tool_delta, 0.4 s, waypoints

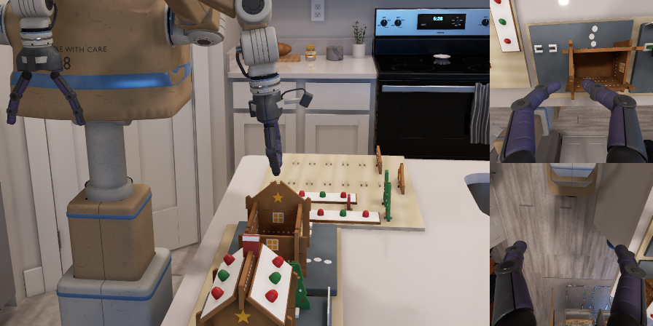R -412 314 1306, 0 100 0, 99 0 -13, 126, tips 0 -74 146, 0 74 147. L 56 400 1241, 14 99 0, -13 2 -99, 31, tips 0 24 146, 0 -23 146. Base. Camera 604, -1 30 95, 100 2 0

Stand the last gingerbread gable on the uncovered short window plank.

R500501500500500500500 L516477505501501491493t500496499i500506498
